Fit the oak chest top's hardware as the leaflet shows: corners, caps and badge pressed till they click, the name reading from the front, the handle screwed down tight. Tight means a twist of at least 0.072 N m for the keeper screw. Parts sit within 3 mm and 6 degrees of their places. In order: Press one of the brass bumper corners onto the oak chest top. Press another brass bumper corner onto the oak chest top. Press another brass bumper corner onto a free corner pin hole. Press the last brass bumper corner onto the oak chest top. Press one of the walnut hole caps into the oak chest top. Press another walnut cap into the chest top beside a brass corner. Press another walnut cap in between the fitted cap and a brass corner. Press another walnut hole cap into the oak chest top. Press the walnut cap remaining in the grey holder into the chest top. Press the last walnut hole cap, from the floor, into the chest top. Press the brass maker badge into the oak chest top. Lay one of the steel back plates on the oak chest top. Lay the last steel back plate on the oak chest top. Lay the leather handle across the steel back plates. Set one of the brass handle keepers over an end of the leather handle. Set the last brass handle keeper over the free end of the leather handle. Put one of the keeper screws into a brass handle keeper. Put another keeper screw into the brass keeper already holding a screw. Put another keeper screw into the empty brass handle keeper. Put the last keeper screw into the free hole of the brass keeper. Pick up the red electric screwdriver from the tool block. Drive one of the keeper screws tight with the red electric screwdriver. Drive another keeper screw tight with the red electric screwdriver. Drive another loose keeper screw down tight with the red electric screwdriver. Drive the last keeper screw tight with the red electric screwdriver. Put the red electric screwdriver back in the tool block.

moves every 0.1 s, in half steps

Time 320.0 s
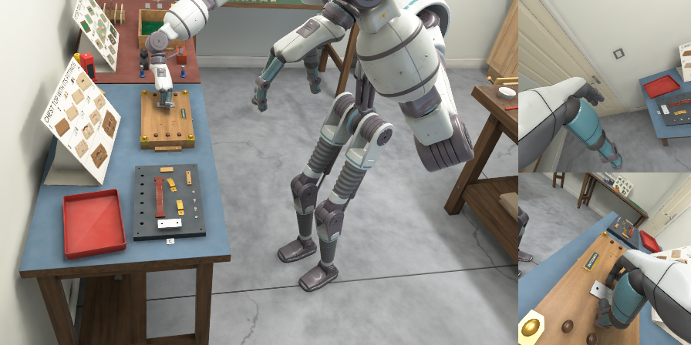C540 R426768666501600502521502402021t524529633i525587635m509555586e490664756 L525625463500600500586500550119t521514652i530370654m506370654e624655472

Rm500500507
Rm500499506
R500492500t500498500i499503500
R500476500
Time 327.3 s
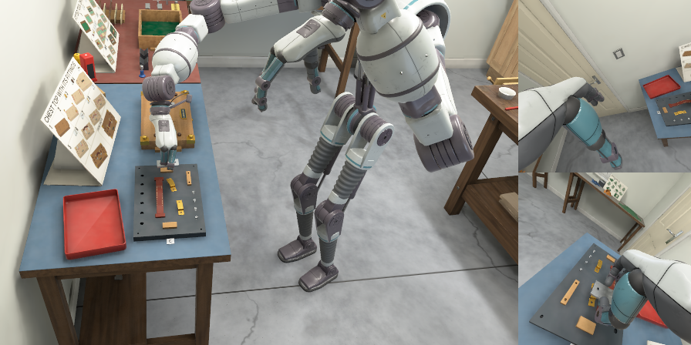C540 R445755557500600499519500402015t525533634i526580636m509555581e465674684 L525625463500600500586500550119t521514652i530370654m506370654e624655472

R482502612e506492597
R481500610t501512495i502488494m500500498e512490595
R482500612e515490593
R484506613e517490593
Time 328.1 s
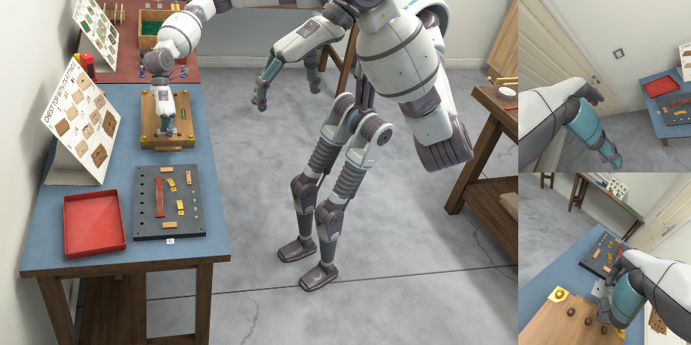C540 R438755604500600500519500402015t524533634i526580636m509555579e472670724 L525625463500600500586500550119t521514652i530370654m506370654e624655472

R481500610e530484576
R483500609e533482573
R483506605e532484567
R483524585e526494546
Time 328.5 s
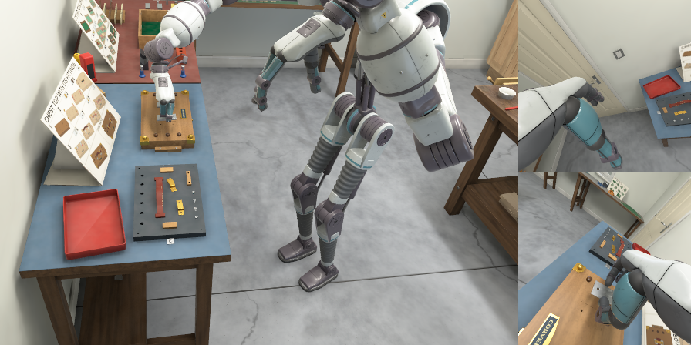C540 R434756627500600500519500402015t524533634i526580636m509555579e479666740 L525625463500600500586500550119t521514652i530370654m506370654e624655472

R491552562e516510524
R494552533
R496536512
R498518501
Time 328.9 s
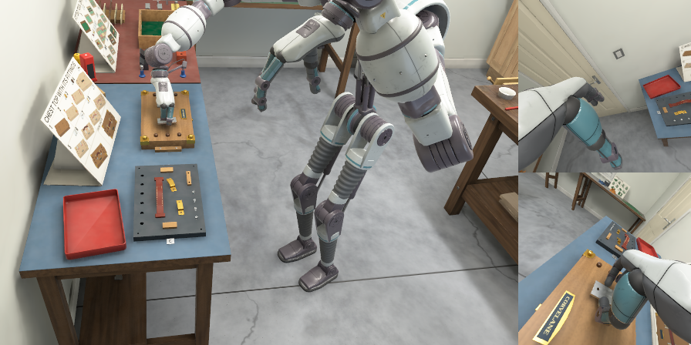C540 R433766633501600500519500402015t525533634i526580636m509555579e481668743 L525625463500600500586500550119t521514652i530370654m506370654e624655472

hold
hold
hold
R500500500
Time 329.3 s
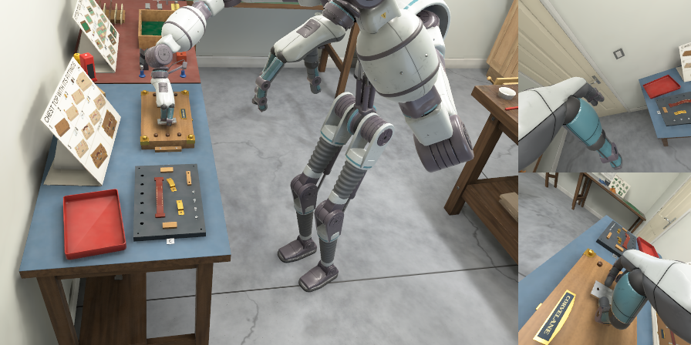C540 R433766633500600500519500402015t525533634i526580636m509555579e481669742 L525625463500600500586500550119t521514652i530370654m506370654e624655472

R500502500501502502500
hold
R502502499499502503500
R500500500499502503500
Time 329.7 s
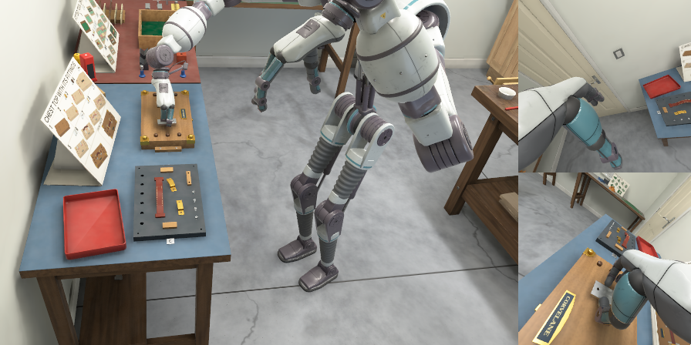C540 R433766633499600500518500402015t525533634i526580636m509555579e482669743 L525625463500600500586500550119t521514652i530370654m506370654e624655472

R501502502499502503500
R500502500499502503500
R500504500499502503500
R502502499501502502500
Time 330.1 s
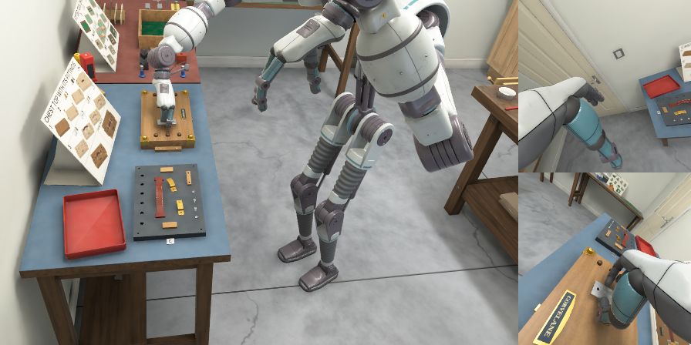C540 R433767633497600500516500401015t525533634i526580636m509555579e482669744 L525625463500600500586500550119t521514652i530370654m506370654e624655472

R502502499501502502500
R502502499499502503500
R500504500499502503500
R500504500
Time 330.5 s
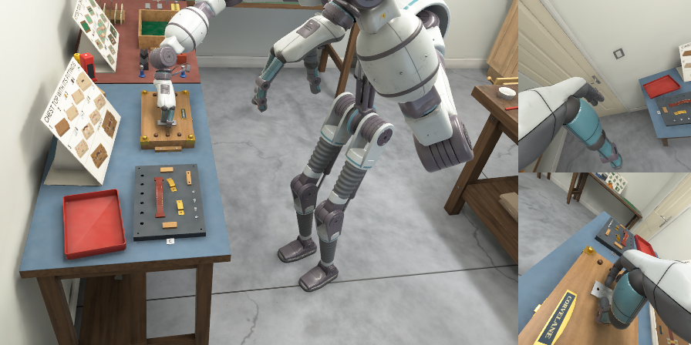C540 R433768633496600499515500401015t525533634i526580636m509555579e482669744 L525625463500600500586500550119t521514652i530370654m506370654e624655472

R500504500
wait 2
Rt500509496i501491496
Rt500503499i500497499
Rt500499500i500501500
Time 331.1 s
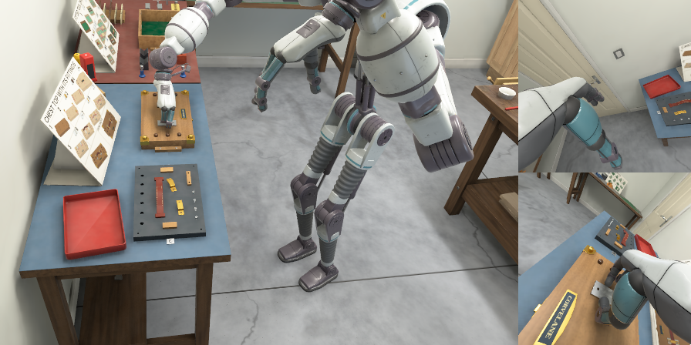C540 R433768633496600500515500401015t524533634i526580636m509555579e482669744 L525625463500600500586500550119t521514652i530370654m506370654e624655472

hold
Rt500498500i500501500
Rt500497500i499504500m500499503
Rt500497499i499506499m500500507
Rt500499499m500501509
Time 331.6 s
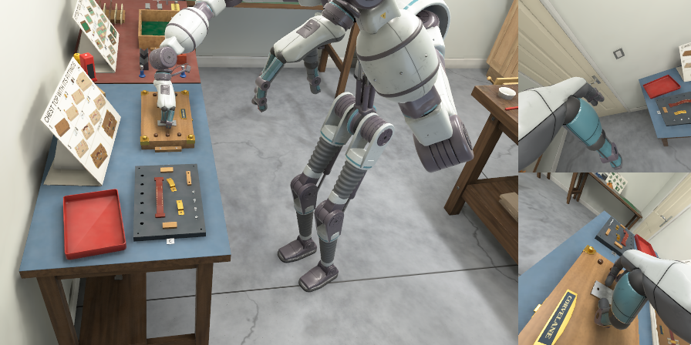C540 R433768633496600500515500401018t524530634i526583636m509555580e482669744 L525625463500600500586500550119t521514652i530370654m506370654e624655472

Rm500500508
Rm500500506
Rm500499505
hold
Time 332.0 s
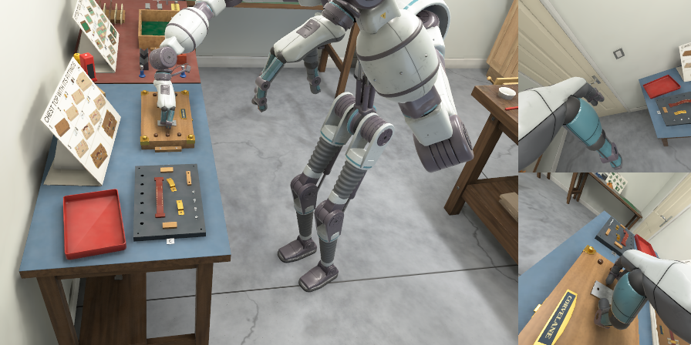C540 R433768633496600499515500401021t524530633i525587635m509555591e482669744 L525625463500600500586500550119t521514652i530370654m506370654e624655472

R500496500t500502500i500499500
R500484500
R501472497t500505499i500496499m500500498
R502466484500506500500t500501500i500498500m499500500
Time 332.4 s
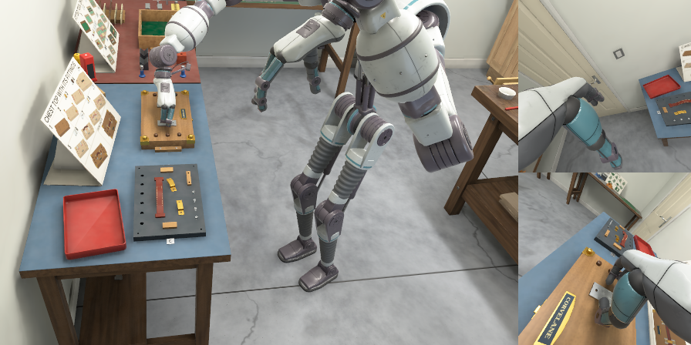C540 R433765633496600499515500401018t524532633i525586635m509554592e483668745 L525625463500600500586500550119t521514652i530370654m506370654e624655472

R502468469500516500500t500502499i500497499m500500499
R505480444499526498500t500498501i500500501m500500501
R507496428499532498500m500500501e480496467
R509502418500536500500t500499501
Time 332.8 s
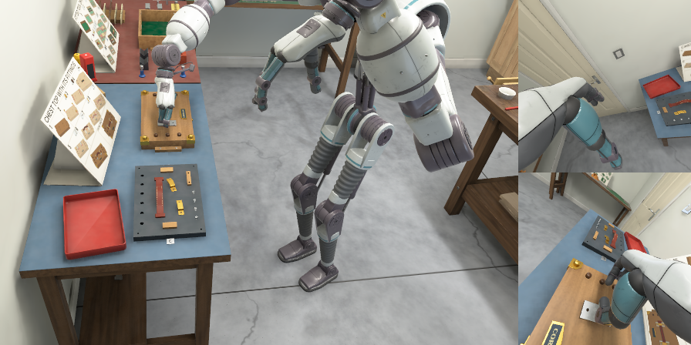C540 R434761624497600500501500400016t524532633i526584635m509554592e480667741 L525625464500600500586500550119t521514652i530370654m506370654e624655472

R507500419500538500500
R512502419500536500500
R510502420498536501500
R507498419498538501500
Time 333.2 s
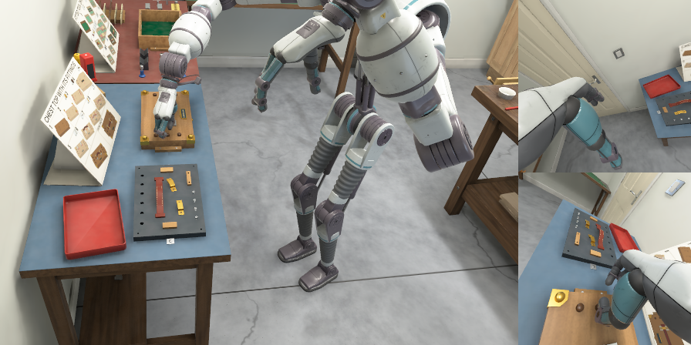C540 R436761607498600501474501403017t524532634i526584635m508554593e476670731 L525625463500600500586500550119t521514652i530370654m506370654e624655472

R509502418498538501500
R509500418498538501500
R509502418498538501500
R507502419499538503500e491544428
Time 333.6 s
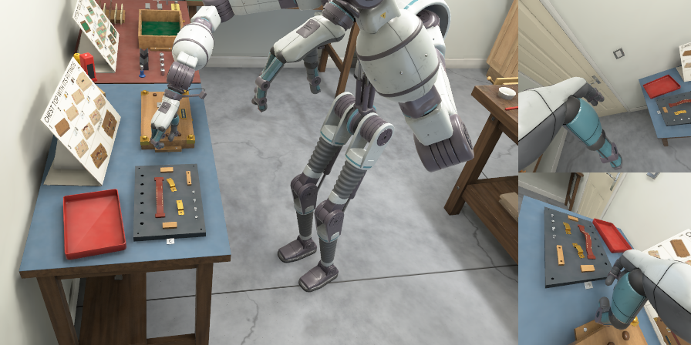C540 R438761588499600500446500416017t524532634i526584635m508554593e474679718 L525625463500600500586500550119t521514652i530370654m506370654e624655472

R508502421501538502500e491540421
R507502419501536502500
R509502418500536500500
R509502418500538500500
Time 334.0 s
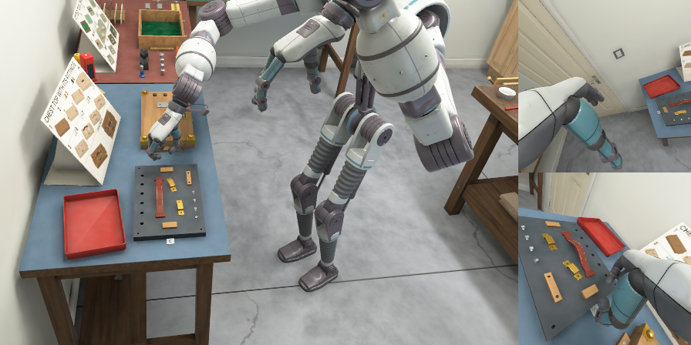C540 R439762571500600500426500433017t524532634i526584635m508554593e472688701 L525625463500600500586500550119t521514652i530370654m506370654e624655472

R510502420501538502500
R512502419501538502500e505530398
R512502419501538502500e508524395
R509502418500536500500e515522390
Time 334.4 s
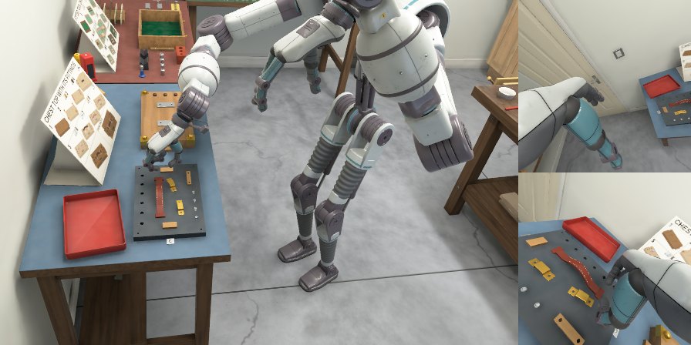C540 R441762556500600500412500453017t524532634i526584635m508554593e474694680 L525625463500600500586500550119t521514652i530370654m506370654e624655472

R508502421500536500500e520520392
R508502432501532502500e519516401
R509506444503526501500e519512416
R506506456501516502500e518506438
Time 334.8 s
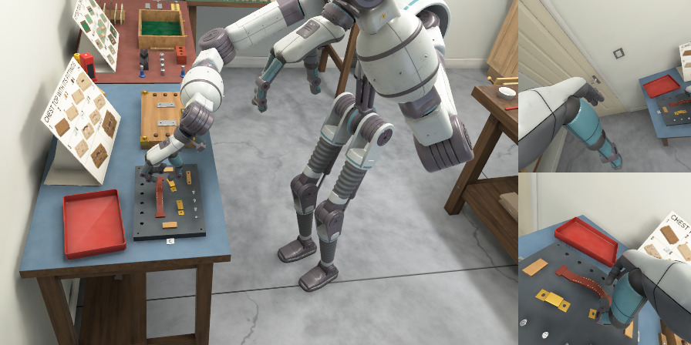C540 R443763539501600500402501478017t524532634i526584635m508554593e478698660 L525625463500600500586500550119t521514652i530370654m506370654e624655472

R503504466e513502458
R503506481e506500478
Re501502493
R500500500500500500500
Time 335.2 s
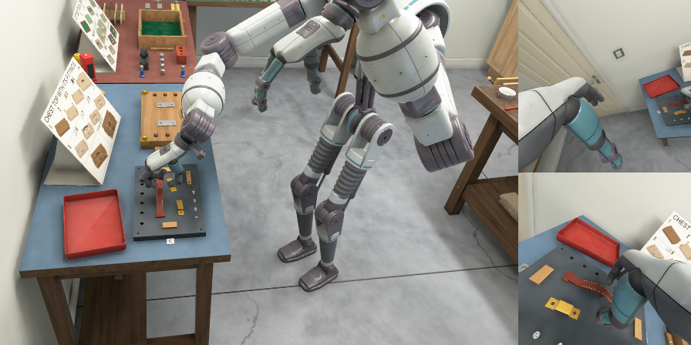C540 R443764535500600500402500481017t524532634i526584635m508554593e479698654 L525625463500600500586500550119t521514652i530370654m506370654e624655472

hold
R499502498
R493506494
R489510489
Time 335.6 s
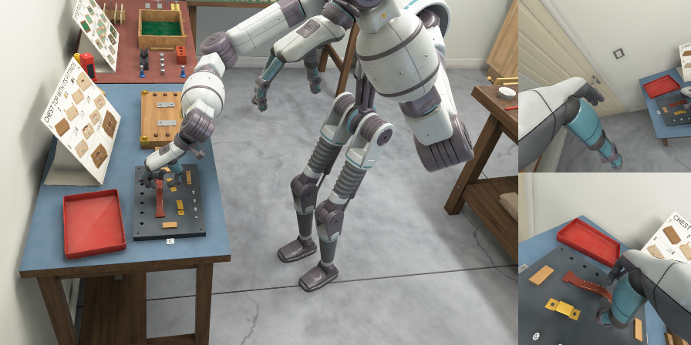C540 R443764534500600500402500481017t524532634i526584635m508554593e480698654 L525625463500600500586500550119t521514652i530370654m506370654e624655472

R486514488
R487516490500502500500
R493514494
R497512497
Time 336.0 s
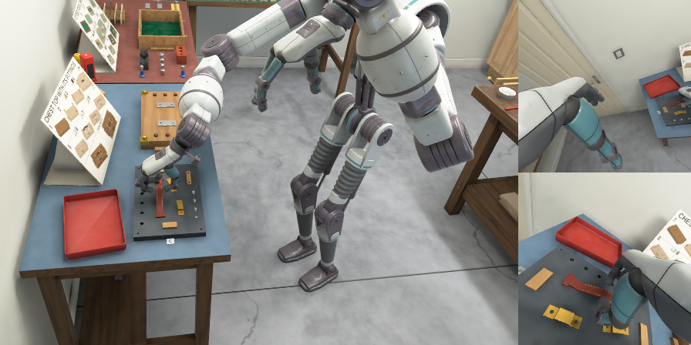C540 R440767532501600500402501482017t524532634i526584635m508554593e481698651 L525625463500600500586500550119t521514652i530370654m506370654e624655472

R500508500
hold
hold
Rt500502500i500498500
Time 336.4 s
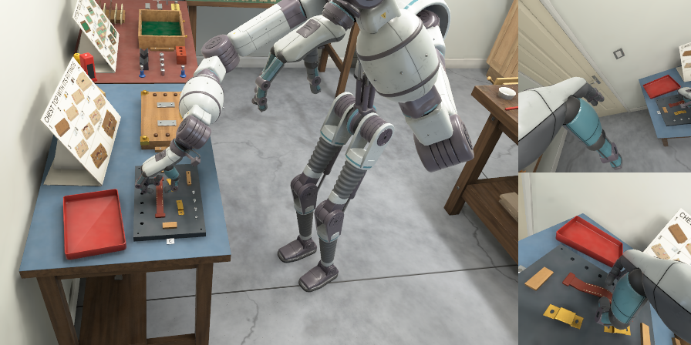C540 R440768532500600500402500482017t524532634i526584635m508554593e481699651 L525625463500600500586500550119t521514652i530370654m506370654e624655472

Rt500505500i501495500
hold
Ri501495500
Ri500495500
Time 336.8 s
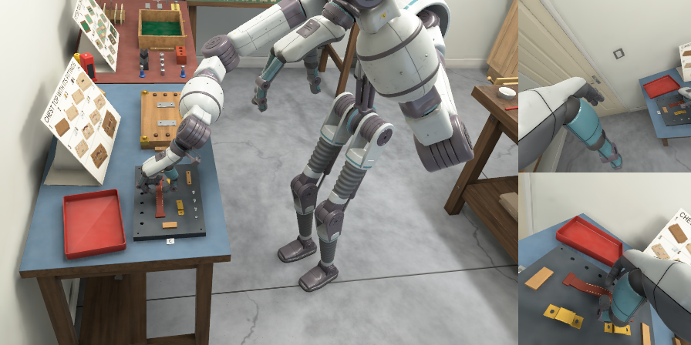C540 R440768532500600500402500482010t524537634i526579635m508554593e481699651 L525625463500600500586500550119t521514652i530370654m506370654e624655472

Rt500501500i500495500
Rt500502500i500495500
Rt500503500i501495500
Rt500501500i500498500
Rt500502498i501497498m500500499
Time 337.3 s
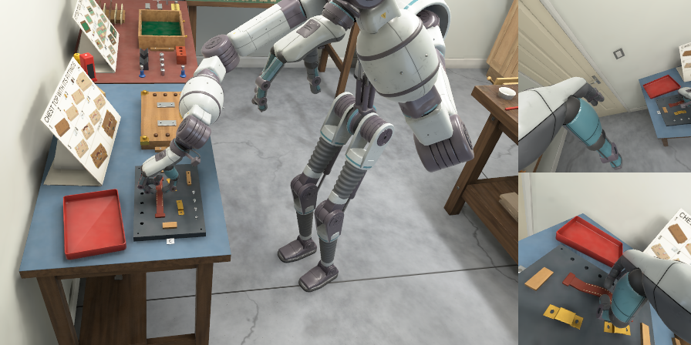C540 R440768532500600500402500482006t524538634i527574636m508554593e481699651 L525625463500600500586500550119t521514652i530370654m506370654e624655472

Rt500505496i501494496m500500496
Rt501508496i502492496
R499498498m500500496
R499486498t501510496i501491496m500500496
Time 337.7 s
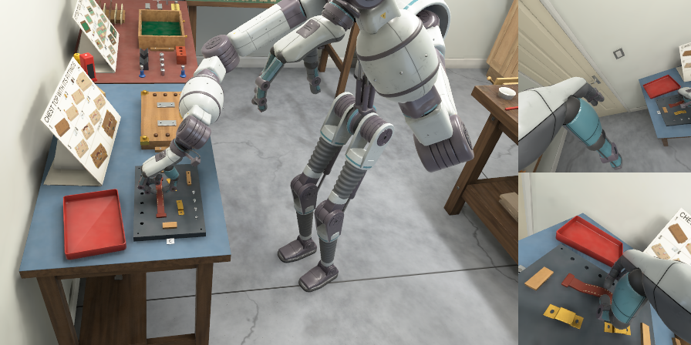C540 R440768532500600500402500482006t524537633i528574635m508554589e481699650 L525625463500600500586500550119t521514652i530370654m506370654e624655472

R500470500m500500496
R498446501m500500496
R500428504e479470511
R496426528t501510496m500500496e473468533
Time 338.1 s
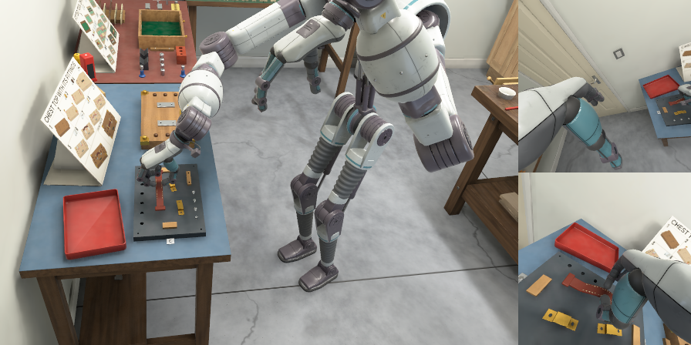C540 R440757532500600500402500482006t524537634i527574636m508554584e478695652 L525625463500600500586500550119t521514652i530370654m506370654e624655472

R494440559e473478559
R491466586m500500496e477490585
R489488602e483496598
R487502609m500501498e488498607
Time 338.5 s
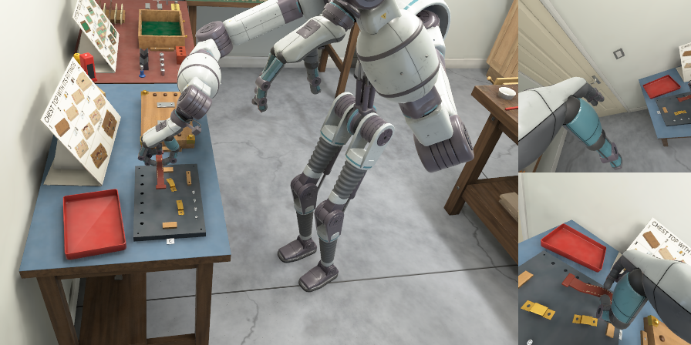C540 R438749548500600500402500482006t524537634i527574636m508554580e474692668 L525625463500600500586500550119t521514652i530370654m506370654e624655472

R487502609e493496607
R489502609e497492607
R489502609e501490606
R489502609e505486606
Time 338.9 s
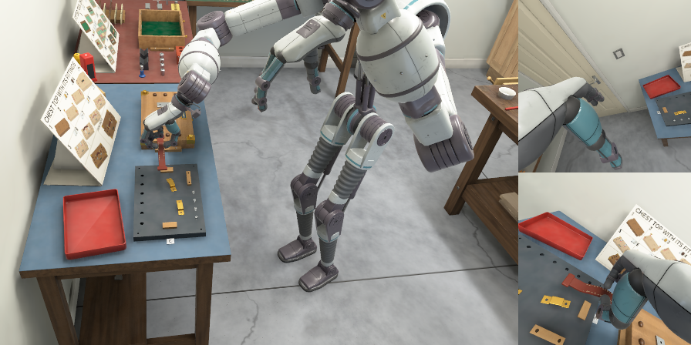C540 R436749571500600499402500482007t524537634i527574636m508555579e473691691 L525625463500600500586500550119t521514652i530370654m506370654e624655472

R490504610e509484605
R489502609e511478604
R489502609e515476602
R488502607e520472600
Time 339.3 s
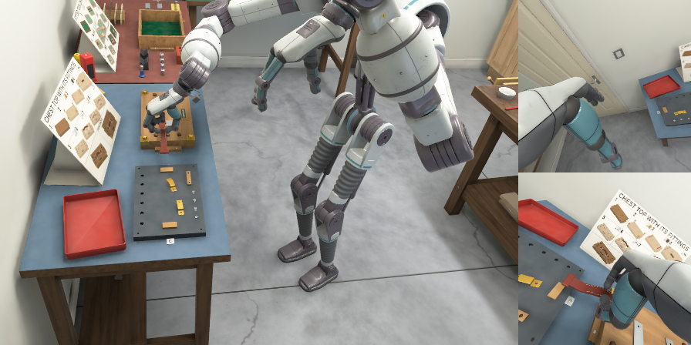C540 R434750594500600500402500482007t524537634i527574636m508555579e475687713 L525625463500600500586500550119t521514652i530370654m506370654e624655472

R488500607e524468598
R488500607500498500500e528464597
R489504609e529462596
R488500607e532458593
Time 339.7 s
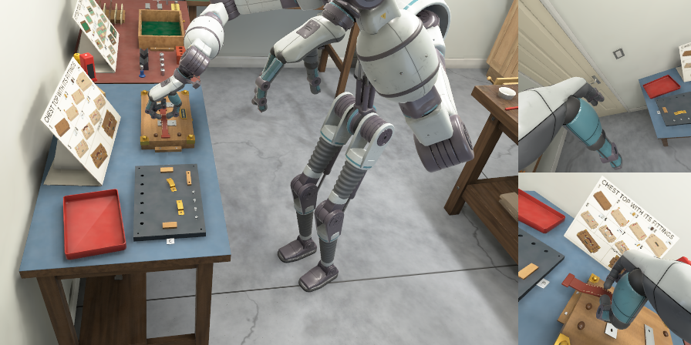C540 R432750617499600500402499481007t524537634i527574636m508555579e481679734 L525625463500600500586500550119t521514652i530370654m506370654e624655472

R491500608e537456589
R488500607e539452583
R489504604
R491524588
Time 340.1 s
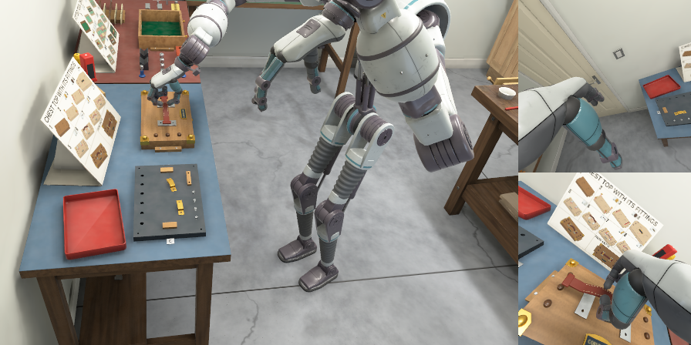C540 R429750640500600500402500481007t524537634i527574636m508555579e489670752 L525625463500600500586500550119t521514652i530370654m506370654e624655472

R493540566
R496544536
R497534514
R499520503
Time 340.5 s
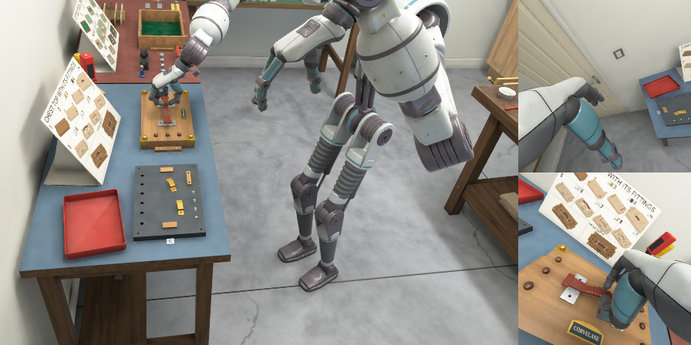C540 R428758649500600500402500481007t524537634i527574636m508555579e493668757 L525625463500600500586500550119t521514652i530370654m506370654e624655472

hold
hold
hold
hold
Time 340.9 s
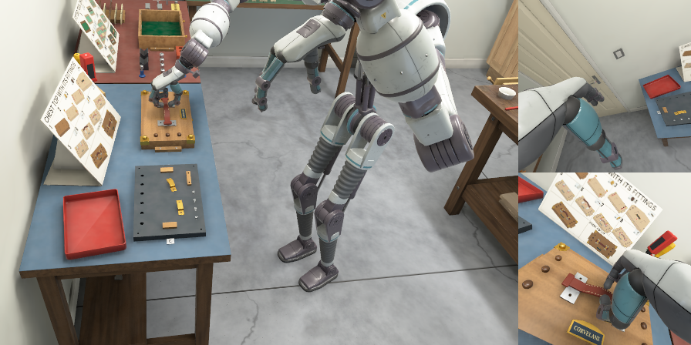C540 R429759649500600500402500481007t524537634i527574636m508555579e493669757 L525625463500600500586500550119t521514652i530370654m506370654e624655472

R500504500500502500500
R500508500
R499508503499504498500
R499506503
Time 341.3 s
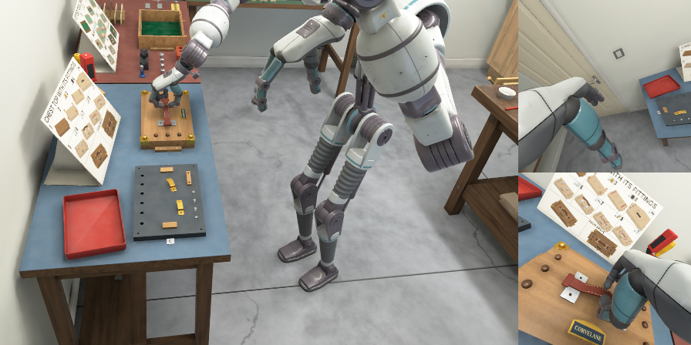C540 R428760649500600500402500482007t524537634i527574636m508555579e493669757 L525625463500600500586500550119t521514652i530370654m506370654e624655472

R500506500
R502508499
hold
hold
